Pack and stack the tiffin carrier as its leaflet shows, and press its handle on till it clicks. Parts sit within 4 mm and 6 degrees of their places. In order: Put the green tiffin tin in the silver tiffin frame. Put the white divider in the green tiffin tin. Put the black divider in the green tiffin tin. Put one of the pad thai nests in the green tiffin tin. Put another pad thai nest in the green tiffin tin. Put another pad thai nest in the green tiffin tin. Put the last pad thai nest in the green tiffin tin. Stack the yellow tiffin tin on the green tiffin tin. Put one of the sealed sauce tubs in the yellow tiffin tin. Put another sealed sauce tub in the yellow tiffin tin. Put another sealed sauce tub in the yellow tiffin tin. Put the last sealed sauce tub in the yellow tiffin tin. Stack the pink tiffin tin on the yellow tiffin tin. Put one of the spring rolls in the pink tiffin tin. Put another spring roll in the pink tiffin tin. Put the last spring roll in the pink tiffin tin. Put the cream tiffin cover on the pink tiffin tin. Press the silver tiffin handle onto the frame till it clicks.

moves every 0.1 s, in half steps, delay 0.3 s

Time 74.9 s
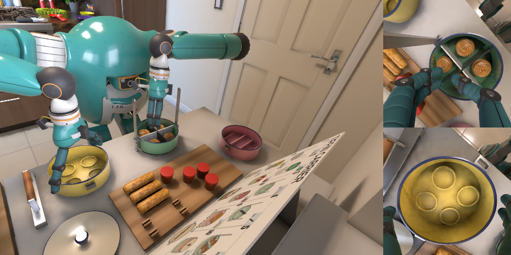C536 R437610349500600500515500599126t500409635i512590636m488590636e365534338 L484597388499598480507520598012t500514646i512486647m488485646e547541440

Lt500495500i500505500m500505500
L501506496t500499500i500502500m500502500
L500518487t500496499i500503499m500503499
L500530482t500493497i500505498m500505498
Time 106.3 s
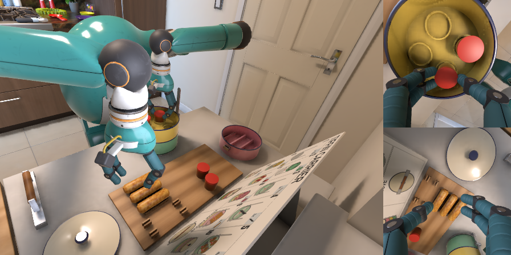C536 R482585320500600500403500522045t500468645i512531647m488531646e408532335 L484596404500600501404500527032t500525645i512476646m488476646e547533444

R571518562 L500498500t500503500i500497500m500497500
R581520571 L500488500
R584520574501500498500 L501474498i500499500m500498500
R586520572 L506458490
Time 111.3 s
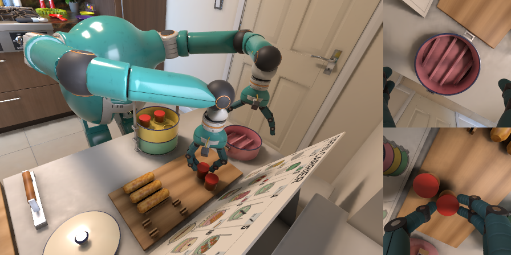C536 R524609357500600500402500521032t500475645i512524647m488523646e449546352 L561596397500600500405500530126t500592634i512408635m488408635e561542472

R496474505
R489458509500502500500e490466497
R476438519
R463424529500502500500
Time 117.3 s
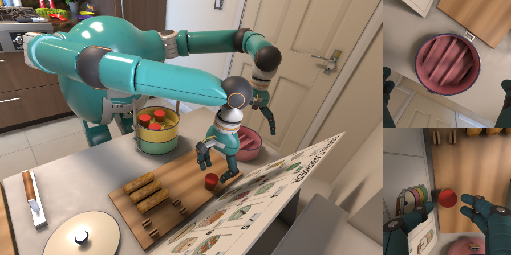C536 R530604346500600500432500574045t500469646i512531647m488530647e456545360 L561596397500600500405500530126t500594632i512407634m488408635e561541471

hold
hold
Rt500505500i500495500m500495500
Ri500494500m500494500
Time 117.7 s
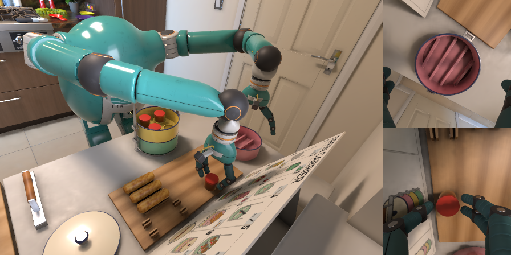C536 R530609346500600500432500574045t500468646i512531647m488531647e456548359 L561596397500600500405500530126t500594632i512407634m488408635e561541471

Rt500506500
Rt500506500i500494500m500494500
Rt500503499i500497499m500497499
Rt500506498i500496498m500495498
Rt500509497i500494498m500493498
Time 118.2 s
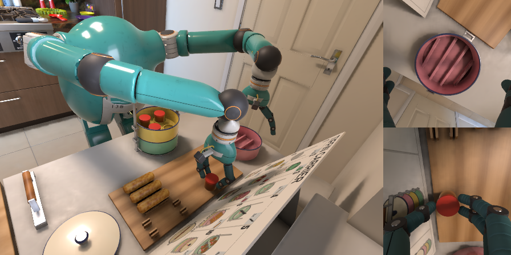C536 R530609346500600500432500574034t500474646i512525647m488525647e456548359 L561596397500600500405500530126t500594632i512407634m488408635e561541472

hold
Ri500494499
R500496500
R500492500
R500490500m500493498
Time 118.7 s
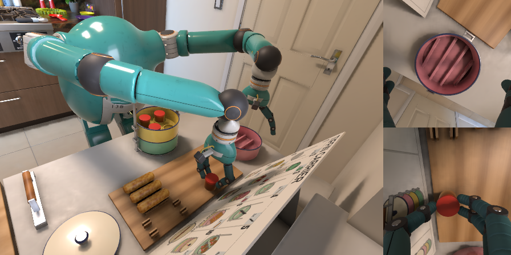C536 R530609346500600500432500574032t500475645i512524646m488524646e456548359 L561596397500600500405500530126t500594632i512407634m488408635e561541471

R500488500500502500500
R496476505500504500500
R491460511500508500500
R481442523500514500500
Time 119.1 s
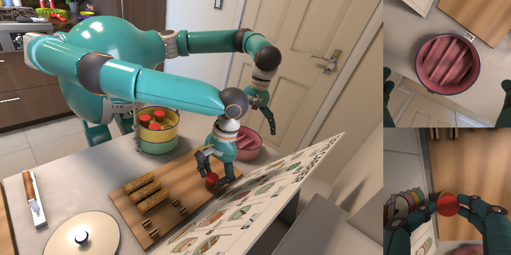C536 R530608346500600500432500574032t500475645i512524646m488524647e456548359 L561596397500600500405500530126t500594632i512407634m488408635e561541471

R468430535500520500500e463438479
R456424549502524501500e456430478
R448428558502524501500e453438478
R444434563500524500500
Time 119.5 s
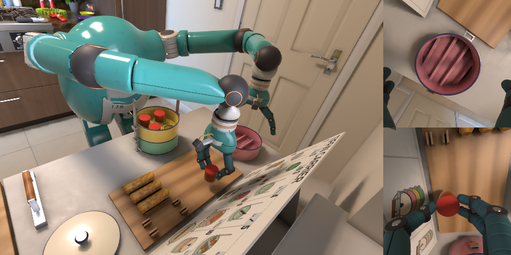C536 R528600349500600500437500578032t500475645i512524646m488524646e453542357 L561596397500600500405500530126t500594632i512407634m488408635e561541472

R440446567502524501500
R437456572502524501500
R433470577502524501500
R430484580503524500500
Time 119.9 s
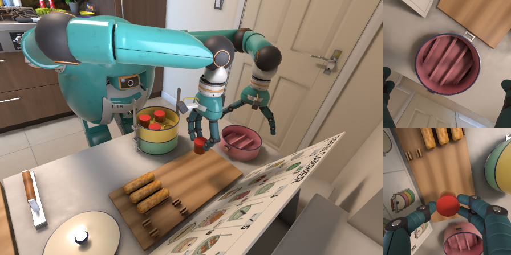C536 R517585361500600499452501588032t500475645i512524646m488524646e443528352 L561596397500600500405500530126t500594632i512407634m488408635e561541471

R432496581503524500500
R436510576502524501500e475472502
R442520569502522501500
R455522551502516501500
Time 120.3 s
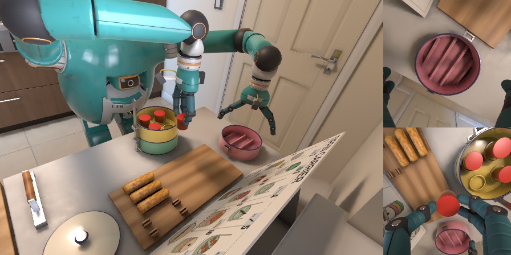C536 R503579376501600499468501595032t500475645i512524646m488524646e433520349 L561596397500600500405500530126t500594632i512407634m488408635e561541472

R470518532502510501500
R487510515
hold
R500500500502500501500
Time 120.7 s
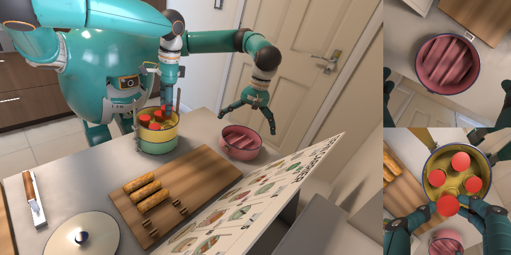C536 R490582391500600499483501599032t500475645i512524646m488524646e428515350 L561596397500600500405500530126t500594632i512407634m488408635e561541472

R500500500
R502502501
R510512501
R520522498
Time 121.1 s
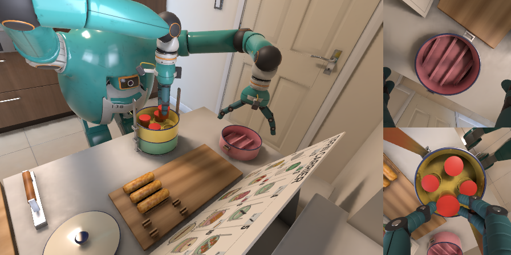C536 R488583392500600500485500599032t500475645i512524646m488524646e428515350 L561596397500600500405500530126t500594632i512407634m488408635e561541471

R524532499
R523536498500502500500
R514534499
R506532500
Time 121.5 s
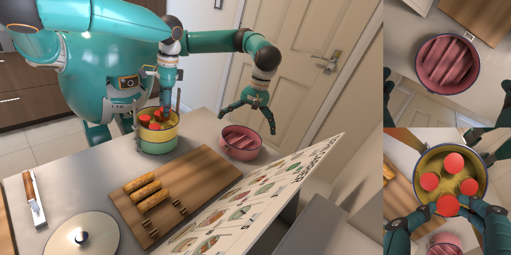C536 R490586392500600500485500599032t500475645i512524646m488524646e430516350 L561596397500600500405500530126t500594632i512407634m488408635e561541471

R502526501
R500520500
R500512500
hold
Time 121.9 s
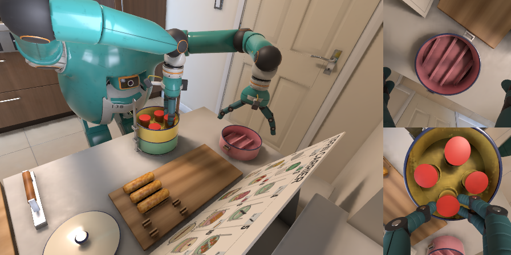C536 R494592392499600500486500599032t500475645i512524646m488524646e434520350 L561596397500600500405500530126t500594632i512407634m488408635e561541471

hold
hold
Rt500504499i500497499m500497499 L499520502t500501500i500501501m500500501
Rt500499500i500499500m500499500 L499540502t500498502i500503502m500503502
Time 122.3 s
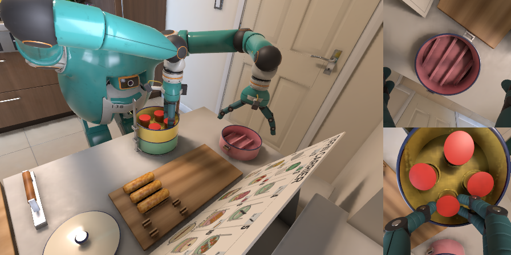C536 R494596392500600500486500599032t500475645i512524646m488524646e435522350 L561596397500600500405500530126t500594632i512407634m488408635e561541471

Rt500498500i500502500m500502500 L499554502m500502502
R500496500t500498500i500503500m500503500 L499554502t500497502i500502501m500502501
R500486500t500498500i500503500m500503500 L500546500t500494503i500504502m500504502
R497472500 L498530499t500499501i500500501m500501500
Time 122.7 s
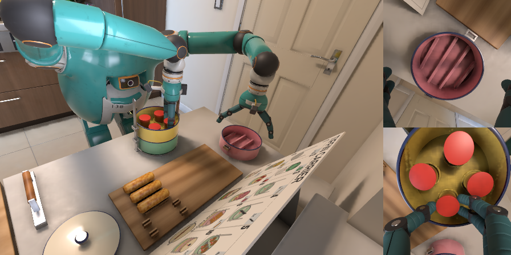C536 R494596392500600500486500599034t500474646i512525647m488524646e435522350 L561602398500600500405500530126t500594633i512409635m488409636e561543472

R489460501 L500516500m500499500
R480454502m500501500 Li500499499
R475458502
R477466502
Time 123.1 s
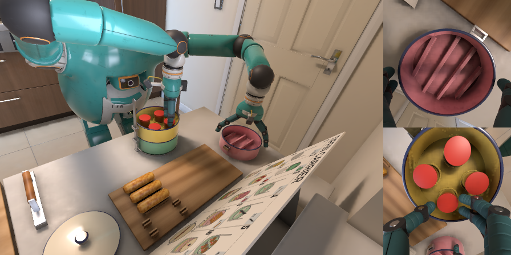C536 R493592392500600500486500599039t500471646i512528647m488527647e434520350 L561610398500600500405500530126t500590635i512410637m488412637e562547472

R487480500500500500500
hold
hold
hold
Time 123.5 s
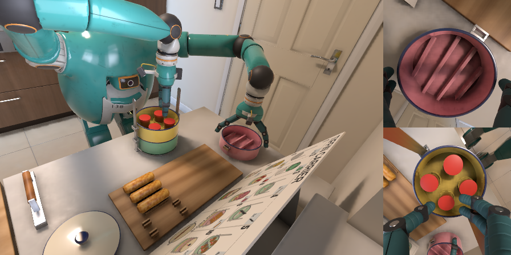C536 R489583393500600500486500599039t500471646i512528647m488528647e429516349 L561611398500600500405500530126t500591635i512410636m488410636e562547472

R501504480503494500500t500505500i500495500m500495500 L500500500500498500500t500491506i500506505m500510506
R502508454504488501500e480514480 Lt500487509i500510508m500514509
R505512423507482501500t500505500i500495500m500495500 Lt500488508i500511507m500513508
R506514403509476502500t500504499i500497499 Lt500500499i500502501m500499500
R506520390510474503500t500510497i500492498m500493498 Lt500489504i500507502m500508503
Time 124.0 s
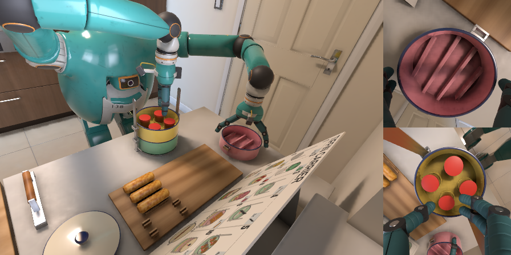C536 R489583392500600500485500599039t500471646i512528647m488528647e427516348 L561611398500600500405500530126t500591635i512410636m488410637e562547472

R508522389512472505500t500500501i500499500m500499500 Lt500474509i500517506m500520507
R508528389510472506500t500498501i500501501 Lt500463510i500527508m500529508
R508534391509472505500 Lm500528508
R509542393509470505500t500498500 Lt500463509i500527508m500530508
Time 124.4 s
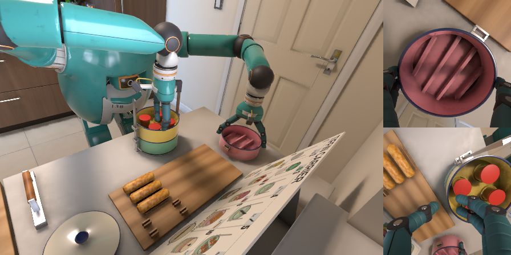C536 R490586372498600507469492595025t500479644i512521646m488521646e421524342 L561611398500600500404500529126t500583640i512418641m488417642e562547472

R508546394508470506500
R509546400508472506500
R506540409506474505500 L500500500
R505532429505480504500 L500492500
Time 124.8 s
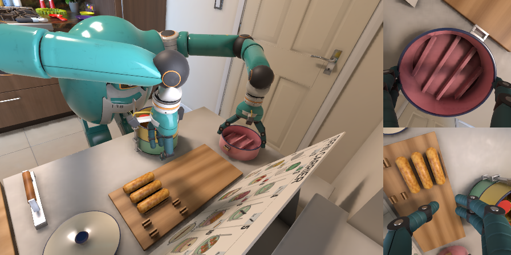C536 R492593349492598515450483585027t500478645i512521647m488521646e422534338 L561610398500600500404500529126t500581641i512419642m488419642e562547472

R504520451502486504500 L498482499
R502508476 L494462498
R501502493 L485446496
L467426490500502500500
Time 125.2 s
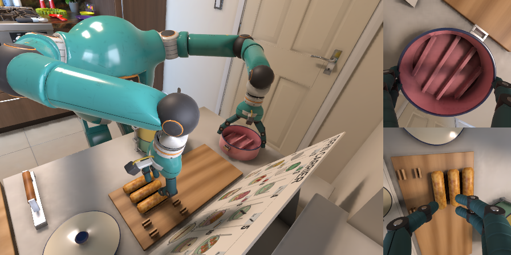C536 R493602330485597519437475573027t500477645i512522647m488521646e430543339 L561610398500600500404499529126t500581642i512419642m488419642e562547472

L448416487
L435416484e485458477
L428422483e482456472
L425424481
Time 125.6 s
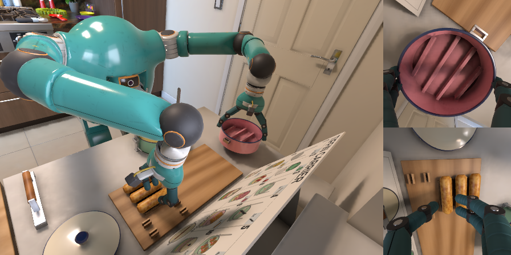C536 R493603327483597519435475571027t500477645i512522647m488521646e432544340 L558600397500600500404500530126t500581642i512419642m488419642e561543471

L422424481500502500500t500464509i500528509
L419430481
L419430481
L416434482
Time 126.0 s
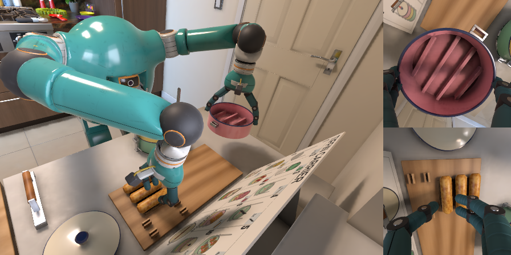C536 R493603327483597518435475572027t500477645i512522647m488521646e432544340 L543582393500600500405500530126t500581642i512419642m488419642e557534465

L411438485
L407446489500502500500
L403454497e460462464
L400466504e462464471
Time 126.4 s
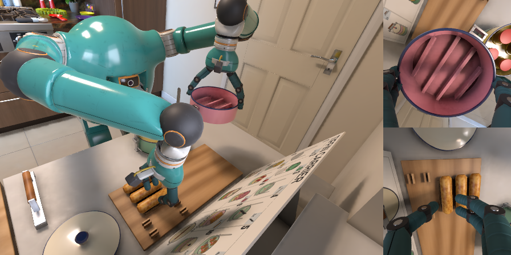C536 R493603327483597518435475572027t500477645i512522647m488521646e432544340 L526568389500600500405500531126t500581642i512419642m488419642e551527456

L397476510e463472469
L402492520e469478474
L416506526502502501500e476482482
L437512525
